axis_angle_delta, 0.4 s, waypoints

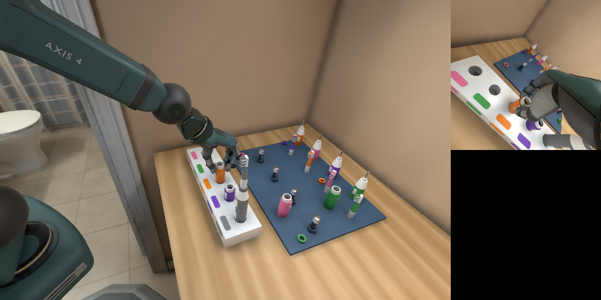R 439 -237 89, -2 1 -100, 83 -55 -2, 21, tips 15 28 124, 21 64 126, 4 64 125. Base. Camera 53 -459 485, 70 38 -61, 49 -87 2

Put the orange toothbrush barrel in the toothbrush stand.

position: 0.0 0.0 -1.8; gripper: 0.5; thumb: 0.0 0.5 -0.1; index: -0.1 -0.3 -0.1; middle: 0.0 -0.1 0.0
base: 0.0 0.0 -0.1
